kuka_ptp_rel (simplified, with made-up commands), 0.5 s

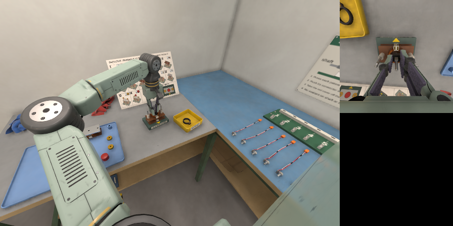R joints -19 105 86 87 75 95 109, 722 -245 888, 0 1 -100, -3 100 1, 17. Torso joints 580. Base. Camera 228 -44 1319, 65 -39 -65, -52 -86 0

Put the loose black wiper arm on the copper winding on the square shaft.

PTP_REL {A1 -0.15, A2 -0.43, A3 0.39, A4 0.39, A5 0.39, A6 -0.49, A7 -0.10}
GRIP(0.3)
